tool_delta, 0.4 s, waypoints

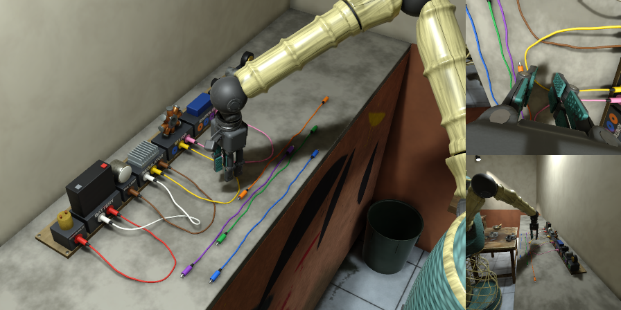R -10 963 1010, -1 100 1, -60 -1 80, 33. Base. Camera 2053, 0 67 74, 100 0 0

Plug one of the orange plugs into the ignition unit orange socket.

R468466513501499461500 B500500500
